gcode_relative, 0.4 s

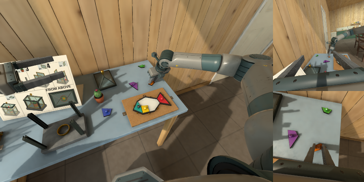R 690 -273 25, 37 7 -93, 17 -98 0, 27. L 587 214 312, 46 -88 -14, -89 -46 -1, 128. Camera 131 -18 600, 64 -16 -75, -24 -97 0

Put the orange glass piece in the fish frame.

T1 G91 G1 X-0.5 Y-1.0 Z6.5 A0.0 B0.0 C0.0 S0.0
